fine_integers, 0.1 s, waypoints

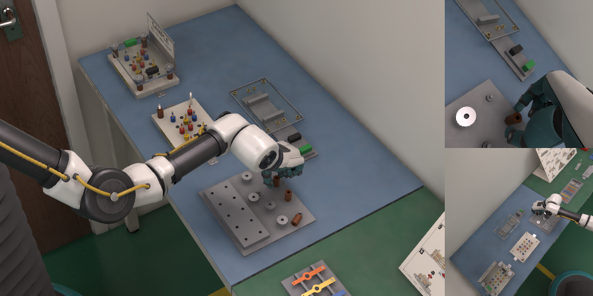R 498 -546 37, 0 0 -100, 99 -14 0, 13, tips 15 27 124, 15 67 125, 6 44 74, -10 40 66, -22 39 59. Base. Camera -352 -929 1145, 58 36 -74, 52 -85 -1
49789,-54631,3666,23741,20553,-25,1341,1502,2695,12413,1519,6678,12549,582,4394,7402,-983,4027,6582,-2153,3899,5936,0,0,0

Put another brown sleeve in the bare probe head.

49749,-54681,3704,23678,20578,-54,681,1502,3095,12413,1519,6178,12549,568,4405,7424,-986,4031,6599,-2150,3918,5991,-31,-16,7
